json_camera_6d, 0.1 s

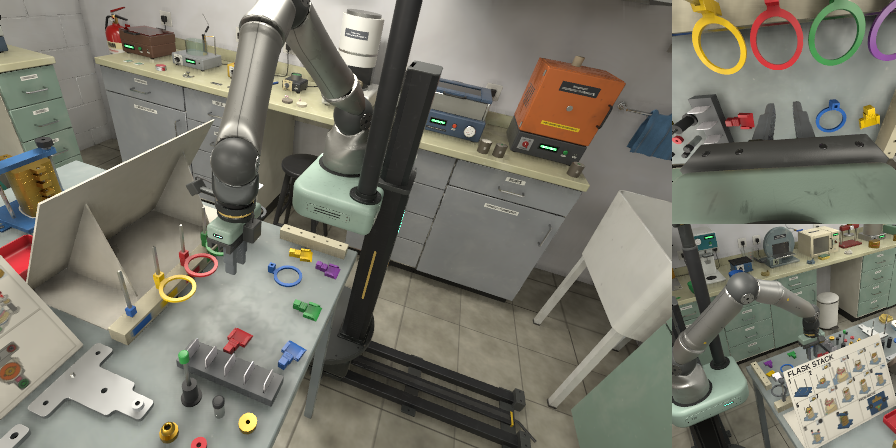R -200 78 701, -16 80 57, 31 -51 80, 24. Base. Camera 591, 14 -80 -58
{"arm": {"position": [-0.200, 0.078, 0.701], "rotation": [-0.937, -0.308, 0.164, 0.308, -0.511, 0.803], "gripper": 0.024}, "base": [0.000, 0.000, 0.000]}

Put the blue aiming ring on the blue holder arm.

{"arm": {"position": [-0.170, 0.067, 0.748], "rotation": [-0.938, -0.300, 0.173, 0.312, -0.517, 0.797], "gripper": 0.024}, "base": [0.000, 0.000, 0.000]}
